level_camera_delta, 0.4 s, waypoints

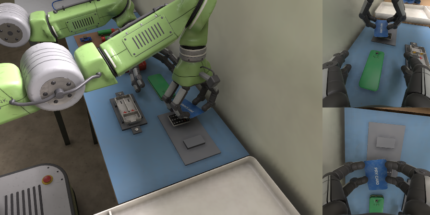R 102 469 460, 9 98 -20, -87 -2 -50, 39, tips 18 -30 131, 18 25 131, -18 28 131, -18 -26 131. L 18 470 599, 52 53 -67, -79 0 -61, 124, tips 18 70 146, 18 -70 147, -18 -70 147, -18 71 146. Base. Camera 513, 4 71 71, 100 -5 0

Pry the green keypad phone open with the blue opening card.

R500500500500500500485t500504498i500495497m500492497r500506498 L497495503499449498499t500500500i500501500m500499500r500499500 B500500500
